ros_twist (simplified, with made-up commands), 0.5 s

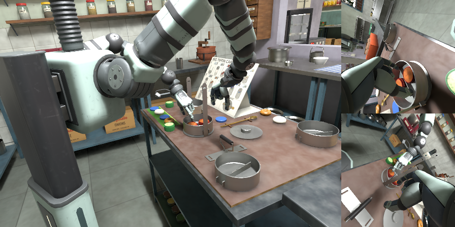R 407 -308 977, 1 1 -100, 37 93 1, 38, tips 12 4 104, 13 73 105, 6 36 62, -8 34 55. L 473 -113 872, 26 -10 -96, 41 91 1, 42, tips 13 -2 105, 12 -77 105, 5 -37 61, -8 -34 54. Base. Camera -303 -647 1268, 72 59 -37, 60 -79 -9

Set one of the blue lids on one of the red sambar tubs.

right_twist: {linear: {x: 0.000, y: 0.001, z: 0.000}, angular: {x: 0.00, y: 0.00, z: 0.00}}
right_gripper: {position: 0.038}
right_thumb: {thumb_x: 0.000, thumb_y: 0.000, thumb_z: 0.000}
right_index: {index_x: 0.000, index_y: 0.000, index_z: 0.000}
right_middle: {middle_x: 0.000, middle_y: 0.000, middle_z: 0.000}
right_ring: {ring_x: 0.000, ring_y: 0.000, ring_z: 0.000}
left_twist: {linear: {x: 0.065, y: 0.212, z: 0.026}, angular: {x: -0.12, y: -0.25, z: 0.11}}
left_gripper: {position: 0.047}
left_thumb: {thumb_x: 0.000, thumb_y: 0.000, thumb_z: 0.000}
left_index: {index_x: 0.000, index_y: -0.002, index_z: 0.000}
left_middle: {middle_x: 0.000, middle_y: 0.000, middle_z: 0.000}
left_ring: {ring_x: 0.000, ring_y: 0.000, ring_z: 0.000}
cmd_vel: {linear: {x: 0.000, y: 0.000}, angular: {z: 0.000}}
